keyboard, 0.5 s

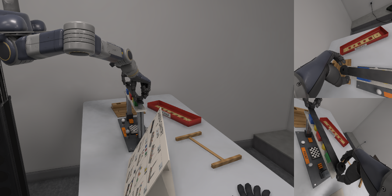R -43 318 1076, 0 100 0, 66 1 75, 45, tips 15 17 124, 24 76 125, 7 77 126, -10 40 66, -22 40 59. L -127 317 1415, 1 100 0, -66 0 -75, 44, tips 15 -17 124, 24 -76 125, 6 -76 125, -10 -40 66, -22 -40 59. Base. Camera 1340, -1 29 96, 100 2 0

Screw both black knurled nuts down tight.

R> q36 x1 L> f1 q36 x1 little 1 1 1
